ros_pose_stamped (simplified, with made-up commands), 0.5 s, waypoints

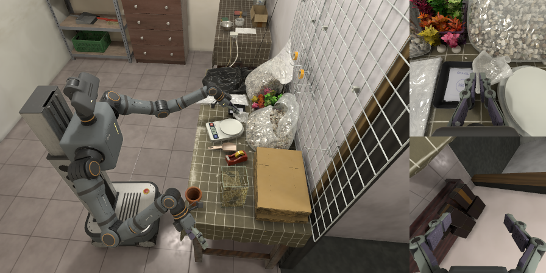R 547 -444 72, 47 -51 -72, 47 -55 69, 106. L 777 376 52, 70 -6 -71, -8 -100 0, 6. Camera 569 -805 1132, 0 67 -75, 100 -1 0
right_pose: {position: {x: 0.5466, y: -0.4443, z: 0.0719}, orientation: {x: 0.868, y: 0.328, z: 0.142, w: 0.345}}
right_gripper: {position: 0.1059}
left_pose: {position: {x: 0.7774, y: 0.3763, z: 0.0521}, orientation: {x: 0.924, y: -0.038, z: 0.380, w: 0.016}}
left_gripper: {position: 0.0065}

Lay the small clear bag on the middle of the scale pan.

right_pose: {position: {x: 0.5466, y: -0.4450, z: 0.0711}, orientation: {x: 0.868, y: 0.328, z: 0.142, w: 0.345}}
right_gripper: {position: 0.1060}
left_pose: {position: {x: 0.7755, y: 0.3761, z: 0.0641}, orientation: {x: 0.924, y: -0.038, z: 0.380, w: 0.016}}
left_gripper: {position: 0.0001}
